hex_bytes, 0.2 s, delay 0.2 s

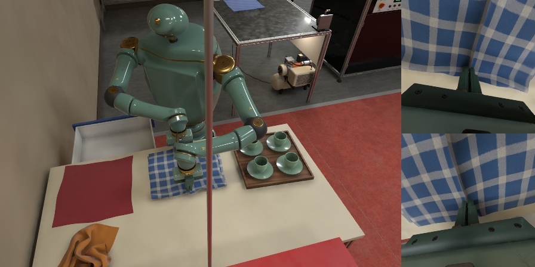R -113 960 879, 0 100 0, -98 0 -19, 3. L -71 960 683, 0 100 1, 98 0 22, 2. Base. Camera 1774, -2 69 72, 100 2 0

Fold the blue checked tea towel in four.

8007FD775800800800F30804805772800800800F4B800800800
